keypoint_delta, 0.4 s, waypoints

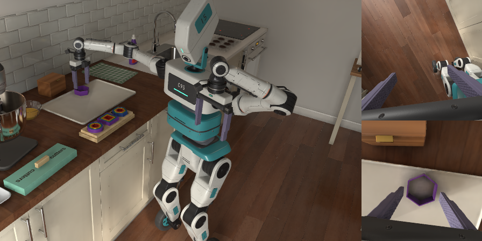R -538 953 2030, 0 100 0, 48 0 88, 90. L 172 707 1182, 0 100 0, -66 0 75, 128. Base. Camera 1017, 4 50 87, 100 -8 0

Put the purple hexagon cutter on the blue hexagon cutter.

R500530500
